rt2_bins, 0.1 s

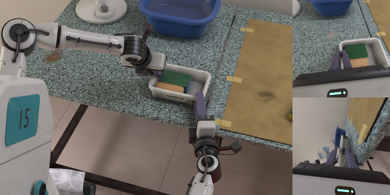R 661 281 45, 44 90 0, -1 0 -100, 32. L 602 458 49, 48 34 -81, 70 -71 11, 12. Camera 79 -492 1004, 33 63 -70, 89 -46 0

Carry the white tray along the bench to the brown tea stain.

0 128 128 128 128 128 128 191 128 128 128 128 128 128 255
